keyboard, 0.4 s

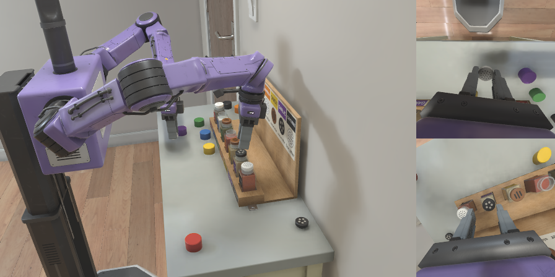R 64 511 929, -18 98 1, 2 0 100, 47. L -163 590 1157, 0 100 0, 3 0 100, 32. Base. Camera 660, -3 47 88, 100 7 0

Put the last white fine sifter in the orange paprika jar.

R> d42 f10 s67 q3 l7 L> d72 r48 s25 x10
